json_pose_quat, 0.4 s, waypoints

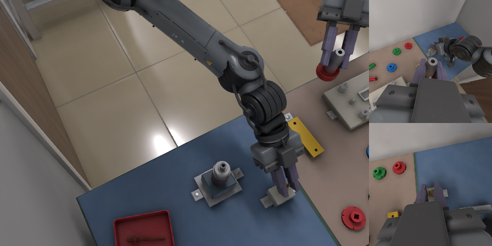R 610 -45 81, 71 0 -71, 1 -100 0, 18. L 463 112 260, 63 -53 -56, -64 -77 0, 24. Camera 697 -345 914, -36 19 -91, 47 88 0
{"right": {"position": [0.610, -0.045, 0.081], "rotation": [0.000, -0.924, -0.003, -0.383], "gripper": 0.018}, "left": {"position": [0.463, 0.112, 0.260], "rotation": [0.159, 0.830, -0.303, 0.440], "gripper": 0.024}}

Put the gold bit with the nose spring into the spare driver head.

{"right": {"gripper": 0.000}, "left": {"gripper": 0.000}}
